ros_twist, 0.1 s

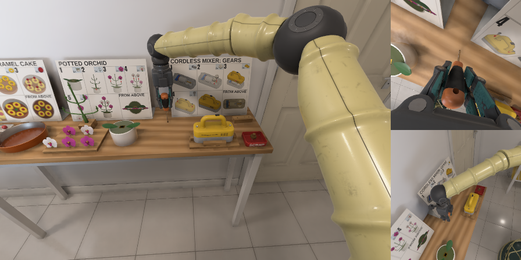R 791 255 147, 1 1 -100, 37 -93 -1, 31. Camera 135 13 516, 78 12 -61, 16 -99 0

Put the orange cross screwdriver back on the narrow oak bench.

twist: {linear: {x: -0.125, y: -0.052, z: -0.071}, angular: {x: 0.00, y: 0.00, z: 0.00}}
gripper: {position: 0.028}
